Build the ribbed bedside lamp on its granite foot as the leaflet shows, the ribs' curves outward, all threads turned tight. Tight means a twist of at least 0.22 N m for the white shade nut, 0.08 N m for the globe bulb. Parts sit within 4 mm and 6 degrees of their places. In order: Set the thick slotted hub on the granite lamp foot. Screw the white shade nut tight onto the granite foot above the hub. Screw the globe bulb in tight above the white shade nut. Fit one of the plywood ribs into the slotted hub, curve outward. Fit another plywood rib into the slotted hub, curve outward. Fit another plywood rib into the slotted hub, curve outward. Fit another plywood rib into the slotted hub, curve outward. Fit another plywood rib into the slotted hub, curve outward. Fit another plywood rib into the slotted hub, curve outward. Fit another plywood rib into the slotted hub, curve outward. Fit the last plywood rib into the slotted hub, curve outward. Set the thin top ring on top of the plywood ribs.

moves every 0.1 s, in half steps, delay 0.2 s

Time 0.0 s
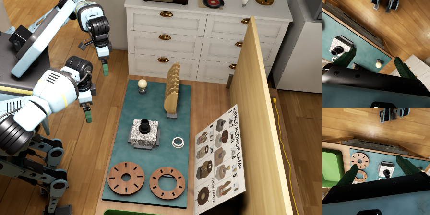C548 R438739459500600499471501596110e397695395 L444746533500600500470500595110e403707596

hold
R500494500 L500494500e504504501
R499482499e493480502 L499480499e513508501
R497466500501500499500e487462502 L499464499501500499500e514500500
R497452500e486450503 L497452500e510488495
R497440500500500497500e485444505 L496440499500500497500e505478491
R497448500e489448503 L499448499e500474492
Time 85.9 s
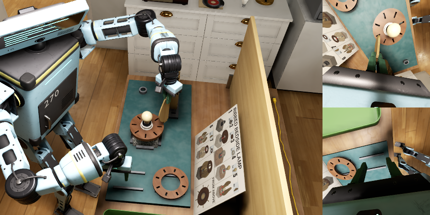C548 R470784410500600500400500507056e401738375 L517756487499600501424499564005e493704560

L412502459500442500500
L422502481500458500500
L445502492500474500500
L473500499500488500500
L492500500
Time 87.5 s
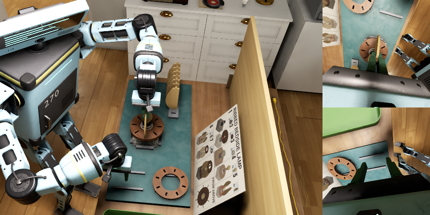C548 R470784410500600500400500507056e401738375 L495759471500600500400500507005e491702548

L500510500
L500508500
hold
hold
L500502500500500500512
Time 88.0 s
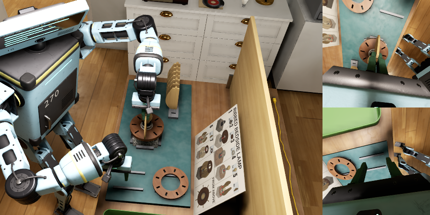C548 R470784410500600500400500507056e401738375 L495762471500600500400500507005e492703548

hold
hold
hold
L500492500
L500480500
L500460500
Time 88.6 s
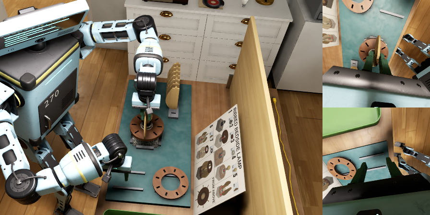C548 R470784410500600500400500507056e401738375 L495762471500600500400500507017e492703548

L500438500
L503434506500504500500e490466505
L509448514500512500500e492472514
L519476532500524500500
L531506554499538501500
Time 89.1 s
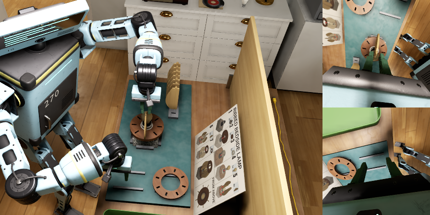C548 R470784410500600500400500507056e401738375 L495750471500600500400500509017e490697548

L542528572500552503500
L549532582501560501500
L551532586500564500500
L549534588500566500500
L551534589500566500500
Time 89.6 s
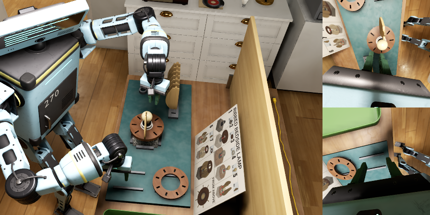C548 R470784410500600500400500507056e401738376 L504751486500600500411500546017e492701563

L551534589500566500500e491524571
L552534588500566500500e488522565
L551532586500566500500e486522561
L551534586500566500500
L549532585500564500500
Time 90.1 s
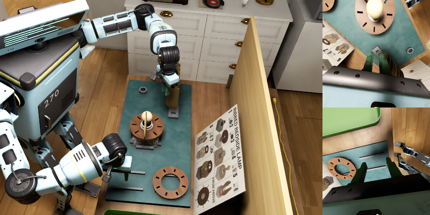C548 R470784410500600500400500507056e401737376 L518760510500600500454500589017e491709582

L542524569500552500500
L528518549500538500500
L515512525500522500500
hold
L501500501501502499500
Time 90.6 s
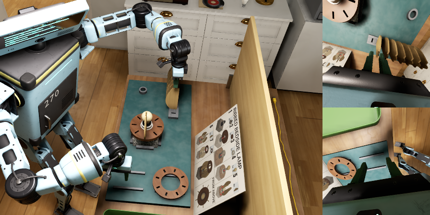C548 R470784410500600500400500507056e401738375 L530768530499600500503500600017e487715594

hold
hold
L500512500
L500526500
L499542501
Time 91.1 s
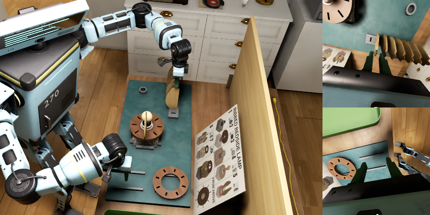C548 R470784410500600500400500507056e401738375 L531768531500600500507500600017e487715595

L499548501
L500544500
L500532500500500500483
L500518500
hold
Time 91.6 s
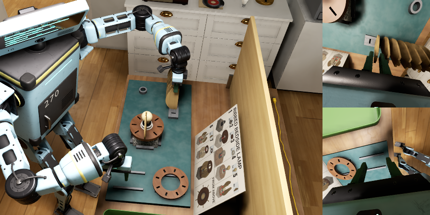C548 R470784410500600500400500507056e401738375 L531777531500600500507500600017e487719595

hold
L501498501
L501488501
L500470500e499482501
L499442499500498500500e499472499
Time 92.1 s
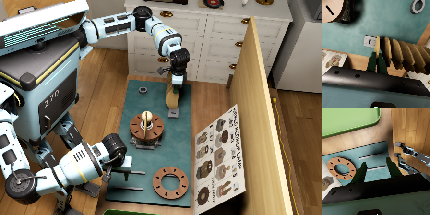C548 R470784410500600500400500507056e401738375 L531781531500600500507500600005e487720595

L498424496500494500500e497470497
L498428490500482500500e500470492
L494452486500468500500
L489474476500448500500
L488484466500430500500
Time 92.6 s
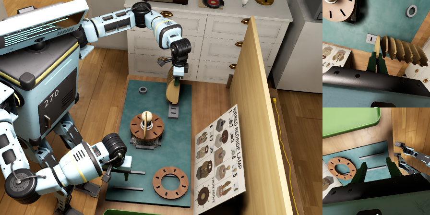C548 R470784410500600500400500507056e401737376 L530766530500600500501500600005e487713594

L485490461501420501500
L483492459500416500500
L483492462500414500500
L483492462500412500500e506484476
L485492461500412500500e506482473
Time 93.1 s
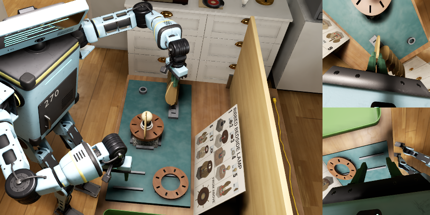C548 R470784410500600500400500507056e401737376 L527761522500600500441500581005e489711589

L483490459501412499500e505484474
L482490461500414500500e506484470
L482492461500412500500
L485492461500414500500
L485492461500412500500
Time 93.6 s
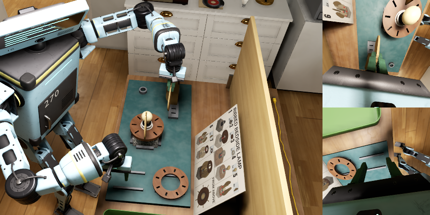C548 R470784410500600500400500507056e401738375 L523759512500600500402500520005e490707582

L483492459500412500500
L482492458500412500500
L482492455501412499500
L480494451501414499500e500480456
L478498444500416500500e500480450
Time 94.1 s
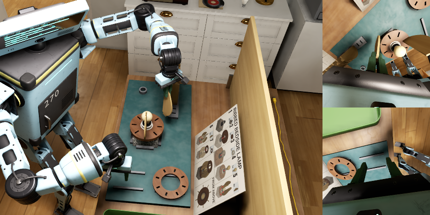C548 R470784410500600500400500507056e401738375 L517757500500600500423500436005e492704573

L478500441500422500500e498484452
L482504455500442500500
L489498471500462500500
L495500487500482500500
hold
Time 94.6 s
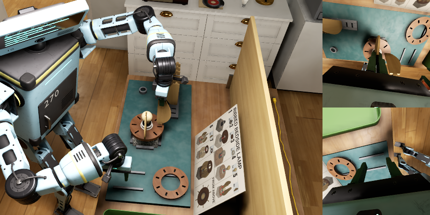C548 R470785410500600500400500507056e401738376 L512756486500600500484500401005e492700561

hold
hold
L501502501
L503506500500498500500
L504508501
L503510500
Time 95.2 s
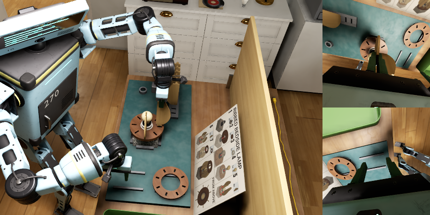C548 R470784410500600500400500507056e401738376 L511757485500600500492500400005e492700560

L501510501
L500512500
L500512500
L500512500
L500510500
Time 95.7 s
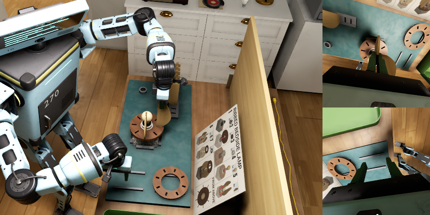C548 R470784410500600500400500507056e401737376 L512759485500600500493500400005e492701560

L500510500
L500508500
hold
hold
L500502500500500500512
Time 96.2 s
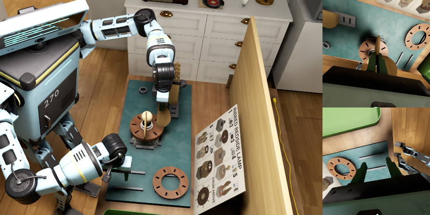C548 R470784410500600500400500507056e401738376 L512762485500600500493500400005e492702560

hold
hold
hold
L500492500
L500480500
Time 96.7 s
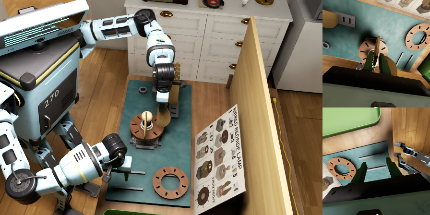C548 R470784410500600500400500507056e401738376 L512762485500600500493500400017e492702560

L500460500
L500438500
L502434507
L506448520
L515478542
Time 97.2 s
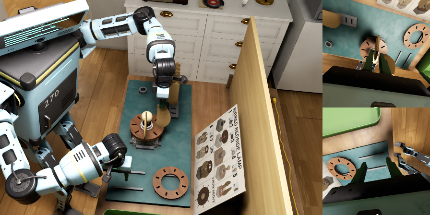C548 R470784410500600500400500507056e401738376 L512754485500600500493500400017e491699560

L525506564
L529528583e498514569
L533538591e495520575
L533540594e492524575
L533542594e490528572
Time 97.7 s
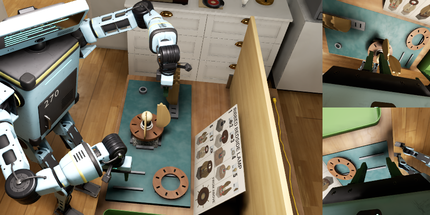C548 R470784410500600500400500507056e401738375 L517750498500600500493500400017e490698571

L533542591e487528567
L534544592e484528564
L531542590e482526560
L527538583e483524550
L523528566500500500500
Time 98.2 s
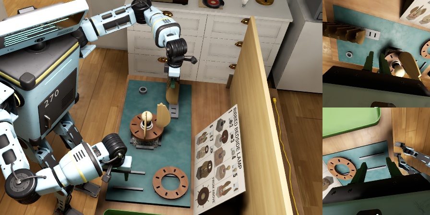C548 R470784410500600500400500507056e401737376 L526761523500600500493500400017e487705590

L517516543
L508514524
hold
L501500501
hold
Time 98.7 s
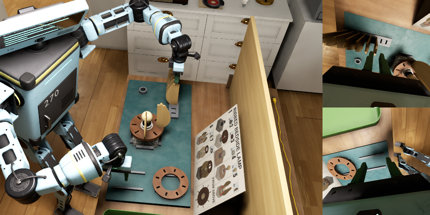C548 R470784410500600500400500507056e401737376 L531768539500600500493500400017e484710600

hold
L501512499
L501526499
L500542500
L500548500
L499544501
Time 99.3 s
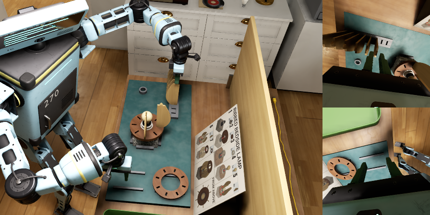C548 R470784410500600500400500507056e401737376 L532771539500600500493500400017e484711599

L500532500500500500483
L500516500
hold
hold
L500500500
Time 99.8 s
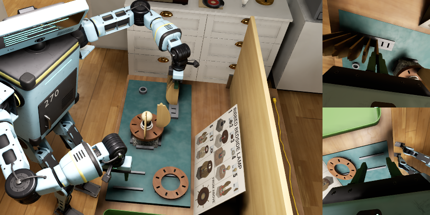C548 R470784410500600500400500507056e401737376 L532780539500600500493500400006e485714599

L500490500
L500472500
L497444497
L488424492e494466500
L468426476
L445442459
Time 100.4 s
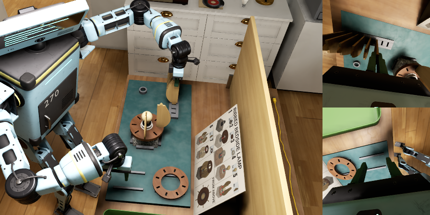C548 R470784410500600500400500507056e401737376 L531774539500600500493500400005e484713600

L425464446
L410478435
L406484431
L404484429e510474466
L404486429e511470459
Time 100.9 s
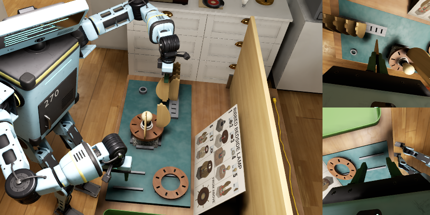C548 R470784410500600500400500507056e401737376 L515761527500600500493500400005e484706598

L404488429e514472447
L413488421e516474433
L426490412e517472415
L448494407
L468500412
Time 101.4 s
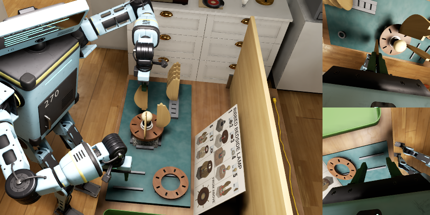C548 R470784410500600500400500507056e401737375 L490757508500600500493500400005e487699585

L485498434
L494500459
L501500482
L501500496500502500500
hold
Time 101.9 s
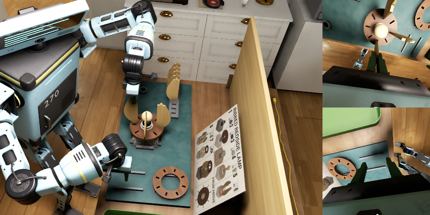C548 R470784410500600500400500507056e401738375 L481756488500600500493500400005e490695565

L500500500
hold
L500504500
L500508500
L500510500
L500510500
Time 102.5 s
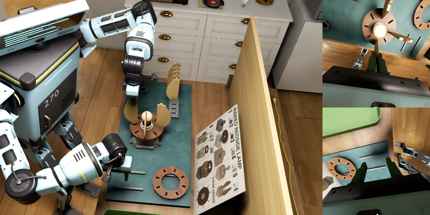C548 R470784410500600500400500507056e401738375 L481757487500600500492500400005e490695564

L500510500
L500510500
L500512500
L500512500
L500510500
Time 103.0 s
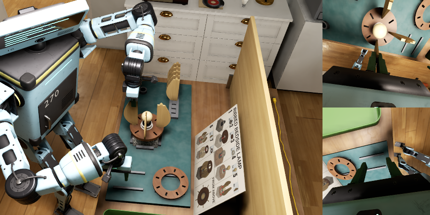C548 R470784410500600500400500507056e401738375 L482759487500600500492500400005e491697564

L500508500
hold
L500502500
hold
hold
L500502500500500500512
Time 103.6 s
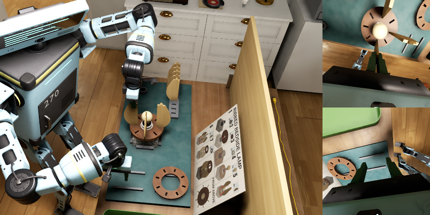C548 R470784410500600500400500507056e401738375 L481762487500600500492500400005e491698564

hold
hold
hold
L500492500
L500478500
